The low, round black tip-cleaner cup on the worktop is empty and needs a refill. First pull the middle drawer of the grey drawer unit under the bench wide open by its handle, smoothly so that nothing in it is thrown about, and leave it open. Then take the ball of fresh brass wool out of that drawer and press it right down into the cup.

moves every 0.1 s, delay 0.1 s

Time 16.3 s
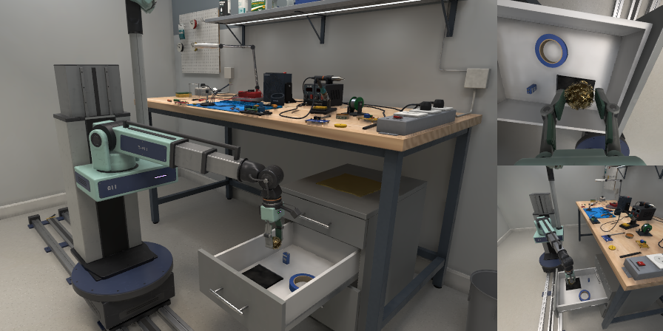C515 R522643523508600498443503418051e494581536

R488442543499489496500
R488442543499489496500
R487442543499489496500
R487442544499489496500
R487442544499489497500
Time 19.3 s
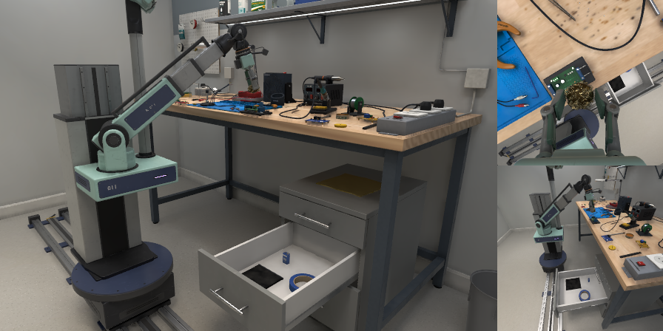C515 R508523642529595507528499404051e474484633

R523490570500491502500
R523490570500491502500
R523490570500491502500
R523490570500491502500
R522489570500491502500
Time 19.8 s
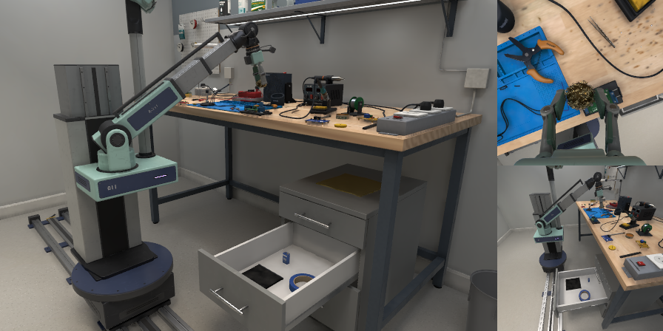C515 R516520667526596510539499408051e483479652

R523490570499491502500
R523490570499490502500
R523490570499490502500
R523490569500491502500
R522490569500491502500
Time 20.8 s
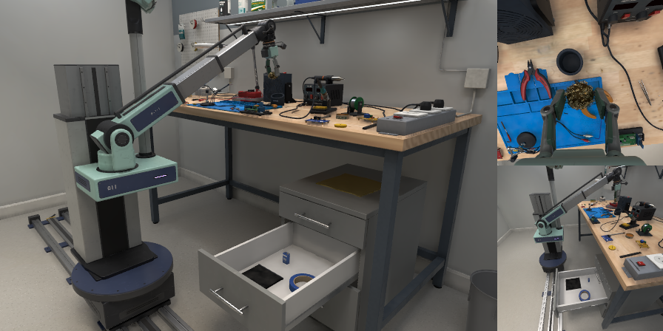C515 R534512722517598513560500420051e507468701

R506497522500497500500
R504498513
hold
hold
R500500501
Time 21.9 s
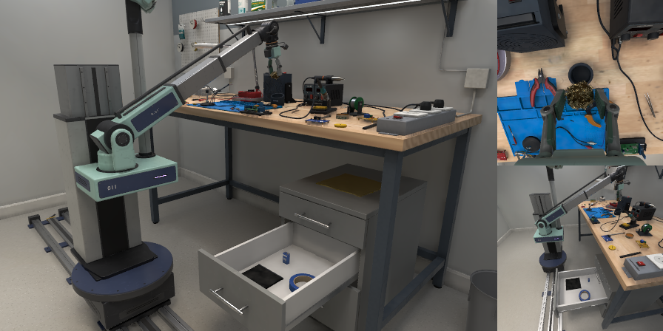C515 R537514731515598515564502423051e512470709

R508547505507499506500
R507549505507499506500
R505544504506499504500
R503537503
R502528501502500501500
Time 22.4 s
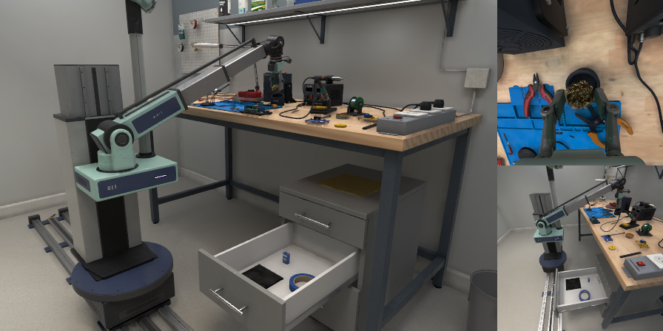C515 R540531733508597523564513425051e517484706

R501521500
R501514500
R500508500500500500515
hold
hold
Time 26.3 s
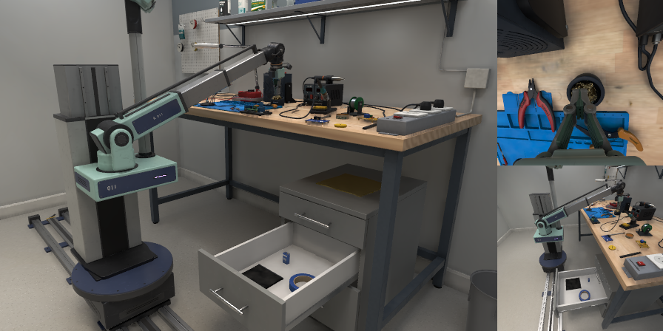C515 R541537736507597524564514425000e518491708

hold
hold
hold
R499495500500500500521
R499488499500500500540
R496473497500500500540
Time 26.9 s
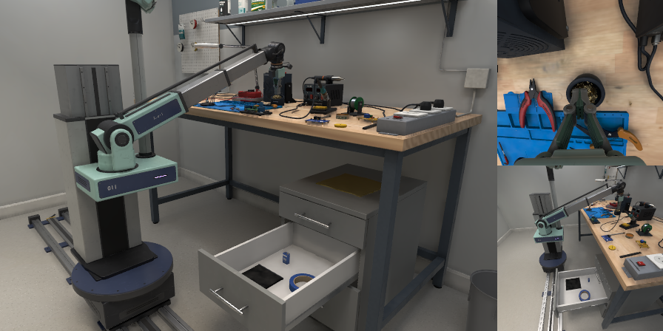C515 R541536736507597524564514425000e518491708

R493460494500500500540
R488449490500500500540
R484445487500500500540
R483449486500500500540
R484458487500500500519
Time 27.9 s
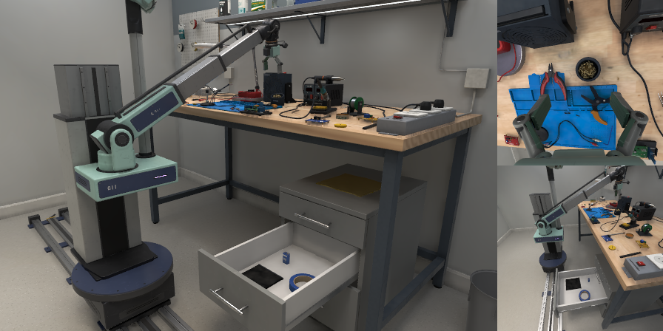C515 R533510729508597524564514425096e511467703

hold
hold
hold
hold
hold
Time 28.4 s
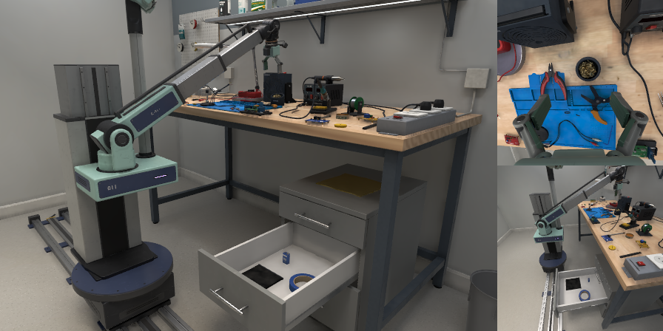C515 R533510729507597524564514425096e511467703

hold
hold
hold
hold
hold
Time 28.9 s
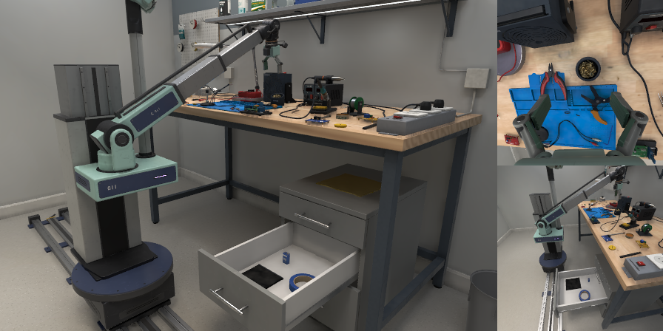C515 R533510729507597524564514425096e511467703

done
